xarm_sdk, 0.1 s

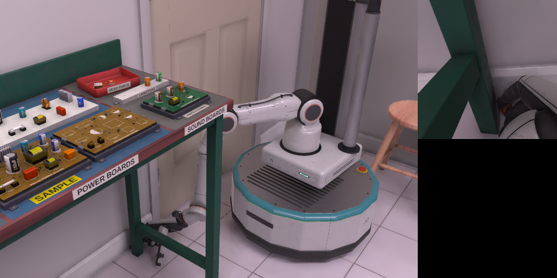R 659 -312 24, 70 7 -71, 3 -100 -6, 99, tips 21 -15 175, 22 148 176, 9 62 106, -14 57 94, -30 56 85. Camera 1552 881 1377, -64 -60 -48, -69 72 1
arm.set_servo_cartesian([659.3, -312.1, 24.0, -175.0, -44.5, -1.5])
arm.set_gripper_position(617)
arm.move_thumb(21.1, -15.3, 175.1)
arm.move_index(21.7, 148.0, 175.9)
arm.move_middle(9.2, 62.0, 106.1)
arm.move_ring(-14.2, 57.1, 94.0)
arm.move_little(-30.3, 55.8, 84.8)

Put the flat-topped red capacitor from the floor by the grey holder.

arm.set_servo_cartesian([655.9, -313.1, 24.0, -175.0, -44.5, -1.5])
arm.set_gripper_position(616)
arm.move_thumb(21.1, -15.4, 175.1)
arm.move_index(21.8, 148.0, 175.9)
arm.move_middle(8.9, 62.2, 106.4)
arm.move_ring(-14.3, 57.0, 94.0)
arm.move_little(-30.5, 55.9, 84.4)
